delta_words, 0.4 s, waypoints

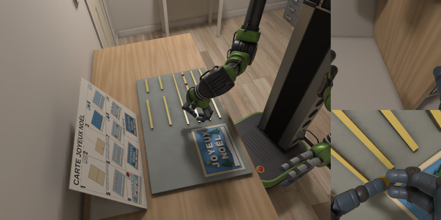R 63 727 574, -1 100 1, 89 1 -45, 1, tips 0 -10 130, 12 9 131, -12 9 131. L 285 633 265, -85 34 -40, 31 94 15, 126, tips 0 75 145, 12 -74 147, -12 -74 147. Base. Camera 776, -7 76 65, 100 9 0

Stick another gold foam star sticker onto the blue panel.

R right 9 down 6 near 94 tipnear 1 cw 1 close 1t500504497i500498499m500497498 L right 0t500500500 B500500500
